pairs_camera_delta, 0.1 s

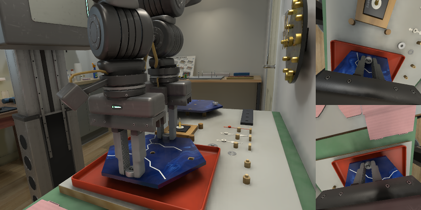R -43 102 322, 5 98 21, -91 -4 41, 17. L 20 66 459, 5 97 23, 91 5 -41, 19. Base. Camera 234, -5 -97 -22

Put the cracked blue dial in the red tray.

R: position x=+2 y=+7 z=+4 rotation rx=+0.2 ry=-0.2 rz=-0.1 grip=-17 | L: position x=-1 y=+8 z=+1 rotation rx=-0.3 ry=+0.3 rz=+0.1 grip=-19 | base forward=+0 left=+0 turn_left=+0.0
